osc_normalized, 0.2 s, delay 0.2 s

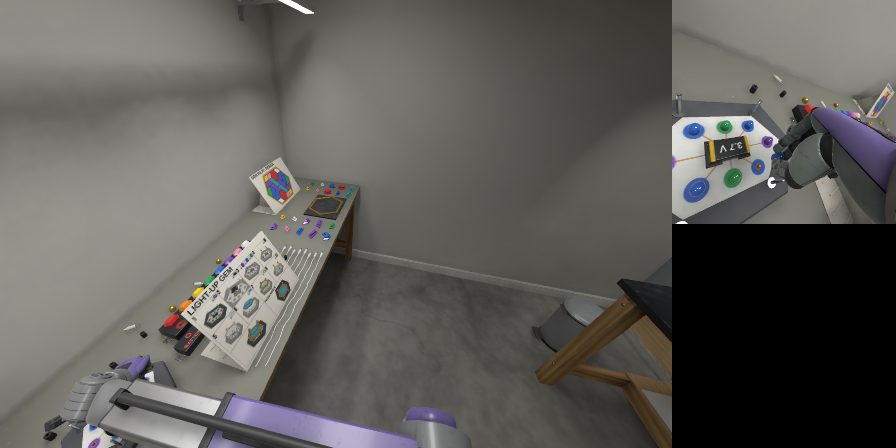R 421 658 947, 0 0 -100, 95 30 0, 5, tips 15 36 122, 24 57 121, 6 56 122, -8 29 65, -17 31 57. Base. Camera 41 155 1703, 80 -17 -57, -21 -98 0

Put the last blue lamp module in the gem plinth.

[-0.002, 0.001, -0.005, 0.000, 0.000, 0.000, 1.00, 0.000, 0.000, 0.000, 0.000, 0.000, 0.000, 0.000, 0.000, 0.000, 0.000, 0.000, 0.000, 0.000, 0.000, 0.000, 0.000, 0.000, 0.000]
